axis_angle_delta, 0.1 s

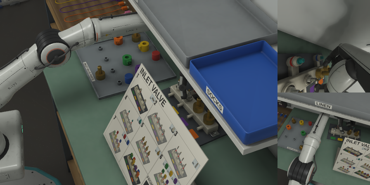R 821 -76 78, -28 -45 -85, 83 -56 3, 44, tips 21 22 176, 22 112 178, 9 62 104, -14 58 89, -31 57 81. Base. Camera 407 -1131 1130, 14 72 -68, 98 -22 -3

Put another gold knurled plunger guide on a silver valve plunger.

position: -0.4 2.6 0.4; rotation: -0.66 0.44 0.61 8.7; gripper: 4.4; thumb: 0.1 0.0 0.0; index: 0.0 0.0 0.0; middle: 0.0 0.0 0.1; ring: 0.0 0.0 0.3; little: 0.1 0.0 0.2
base: 0.0 0.0 0.0
